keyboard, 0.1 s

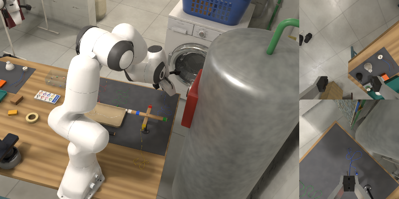R 154 1071 1123, 26 96 6, 50 -8 -87, 1. L -735 991 1563, 4 100 5, 55 2 -83, 80. Camera 1218, 5 72 70, 100 -7 0

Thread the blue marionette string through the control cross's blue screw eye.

R> a16 r6 s12 q4 z4
